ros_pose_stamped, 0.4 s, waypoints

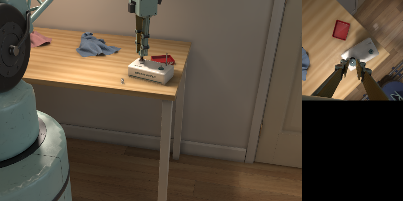R 1066 -70 122, 0 0 -100, -82 -57 0, 28. Camera -498 -382 768, 86 15 -49, 18 -98 3
pose: {position: {x: 1.0662, y: -0.0703, z: 0.1217}, orientation: {x: -0.887, y: 0.462, z: 0.001, w: 0.000}}
gripper: {position: 0.0284}

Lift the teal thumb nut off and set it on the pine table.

pose: {position: {x: 1.0658, y: -0.0698, z: 0.1251}, orientation: {x: -0.985, y: 0.173, z: 0.001, w: 0.000}}
gripper: {position: 0.0178}
